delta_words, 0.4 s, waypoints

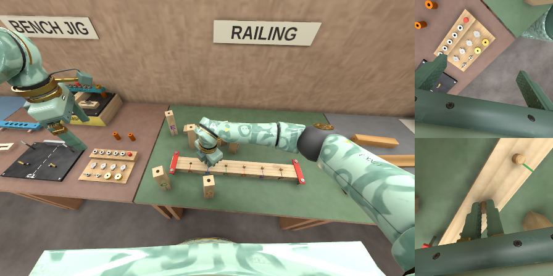R 4 548 299, 0 100 0, 65 0 -76, 10. L -360 311 273, 0 100 -1, 42 -1 -91, 110. Base. Head -1 52. Camera 1416, 0 78 62, 100 0 0

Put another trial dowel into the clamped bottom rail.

R right 1 down 11 near 1 tipaway 0 close 10 L right 0 B500500500
